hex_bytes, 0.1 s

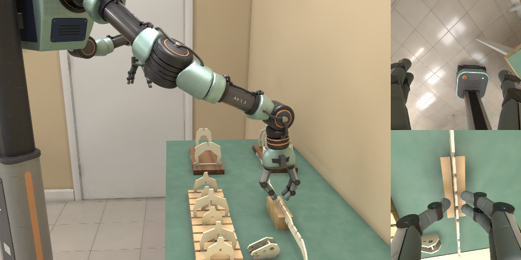R 243 483 919, 11 99 2, 99 -12 7, 15, tips 0 -17 146, 12 16 147, -12 15 146. L -276 326 1791, 0 100 0, 76 0 -65, 126, tips 0 75 145, 12 -74 147, -12 -74 147. Base. Camera 568, 0 30 95, 100 -1 0

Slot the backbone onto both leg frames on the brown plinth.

7FC7F88517FE801808E098008008008008008008008008008047FE803800800800000800800800800800800800800800800800800
